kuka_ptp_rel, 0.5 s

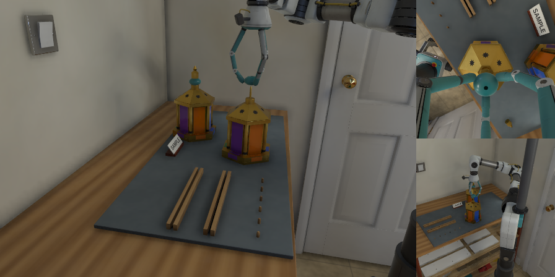R joints 102 87 -87 109 -85 104 -59, 382 -428 254, 0 -1 -100, -14 -99 1, 38, tips 0 -25 199, 22 13 199, -21 13 199. Torso joints 419. Base. Camera 915 326 441, -42 -82 -38, -89 45 2

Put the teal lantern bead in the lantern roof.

PTP_REL {A1 -0.50, A2 0.41, A3 -0.27, A4 0.41, A5 -0.43, A6 -1.10, A7 -0.09}
GRIP(22.6)
